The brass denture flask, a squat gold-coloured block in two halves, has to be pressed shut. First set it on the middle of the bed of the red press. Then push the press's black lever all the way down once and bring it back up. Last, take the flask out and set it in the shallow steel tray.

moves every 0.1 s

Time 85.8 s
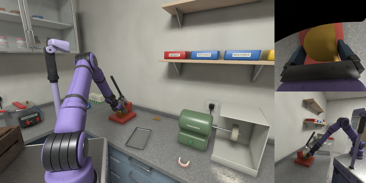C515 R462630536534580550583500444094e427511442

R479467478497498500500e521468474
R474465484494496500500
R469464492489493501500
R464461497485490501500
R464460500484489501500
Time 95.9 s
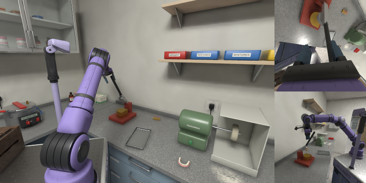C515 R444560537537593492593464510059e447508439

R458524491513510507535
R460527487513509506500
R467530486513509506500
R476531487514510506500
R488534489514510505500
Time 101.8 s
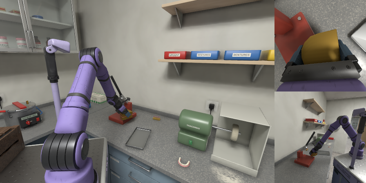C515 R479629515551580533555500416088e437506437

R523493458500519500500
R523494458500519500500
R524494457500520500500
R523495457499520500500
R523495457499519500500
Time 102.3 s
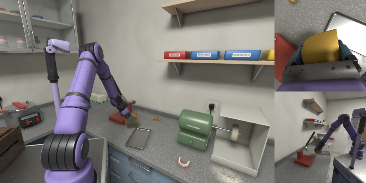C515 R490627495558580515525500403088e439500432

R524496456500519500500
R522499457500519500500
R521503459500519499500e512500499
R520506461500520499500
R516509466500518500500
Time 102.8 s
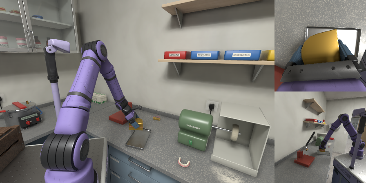C515 R504629470560580491485500401088e445499430

R513510470499516500500
R510508478500513500500
R506505485500509500500
R502501492
hold
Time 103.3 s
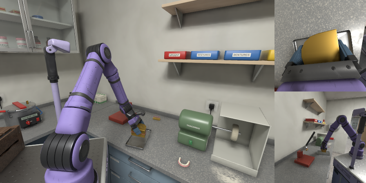C515 R509634460557580479465500406088e449502433

R498497500500500500500
hold
R499498500
R499504500500501500500
R499510500
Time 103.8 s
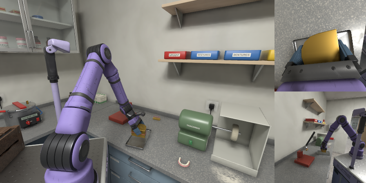C515 R509635460557580479465500406088e449503434

R498513501
R498513500
R498512500
R498510499500501501500
R499505499
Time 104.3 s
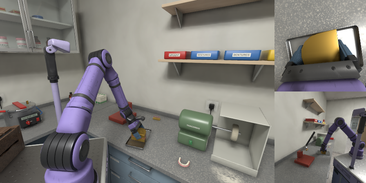C515 R509644460556580478464500407088e449510440

R500503499501500500510
hold
hold
hold
hold
hold
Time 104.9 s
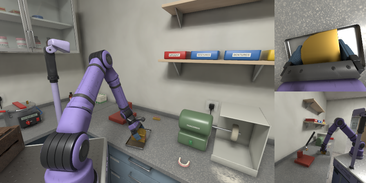C515 R509645460556580478464500407094e449510441

R492493501
R484485504
R476476507
R472470509
R471465509
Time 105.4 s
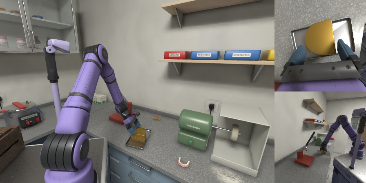C515 R500636464556580479464500407094e444503435

R474462509
R478458507
R480457506
R486466504
R491477503
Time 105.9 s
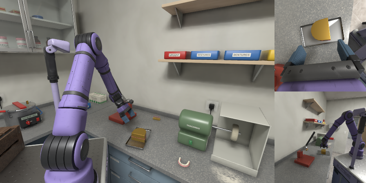C515 R488614468556580479464500407094e440491421

R496489501
R498496499
R499499499
hold
hold
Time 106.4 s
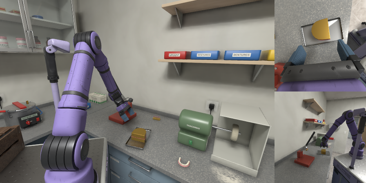C515 R488613468556580479464500407094e440489419

hold
hold
hold
hold
hold
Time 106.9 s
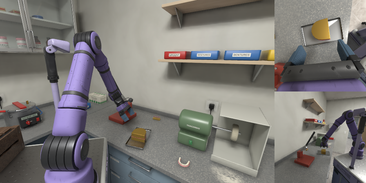C515 R488613468556580479464500407094e440489419

done
